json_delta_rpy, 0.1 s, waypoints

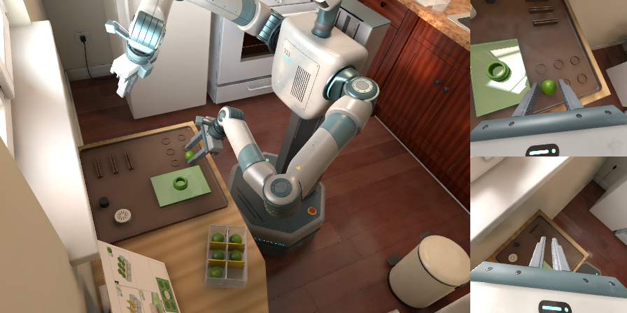R 707 -120 364, 18 -39 -90, -90 -44 1, 17. L 519 -55 38, 38 -36 -85, -33 -91 23, 53. Base. Camera 946 699 1041, -43 -50 -75, -83 55 11

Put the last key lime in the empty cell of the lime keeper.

{"right": {"position": {"x": 0.1, "y": 0.7, "z": 0.0}}, "left": {"position": {"x": 0.4, "y": -0.3, "z": -0.3}, "grip": 0.28}, "base": {"forward": 0.0, "left": -0.1, "turn_left": 0.0}}
